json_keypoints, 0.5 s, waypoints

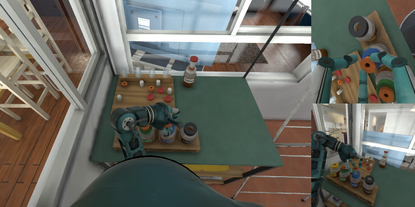R 384 -108 203, 17 -45 -88, -31 82 -48, 32, tips 0 -22 150, 22 13 152, -23 13 152. Base. Head -8 55. Camera 102 -10 761, 57 -8 -82, -14 -99 0
{"arm": {"points": [364.5, -54.3, 308.6, 392.5, -130.0, 216.1, 376.5, -86.9, 190.8], "thumb": [0.0, -21.7, 150.0], "index": [22.4, 12.9, 151.7], "middle": [-22.5, 13.0, 151.7]}, "base": [0.0, 0.0, 0.000], "head": [-0.140, 0.961]}

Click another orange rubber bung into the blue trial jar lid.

{"arm": {"points": [365.3, -59.8, 282.7, 391.4, -129.8, 186.9, 379.7, -98.5, 168.4], "thumb": [0.0, -21.6, 150.4], "index": [14.7, 8.3, 148.8], "middle": [-14.7, 8.2, 148.8]}, "head": [-0.137, 0.961]}
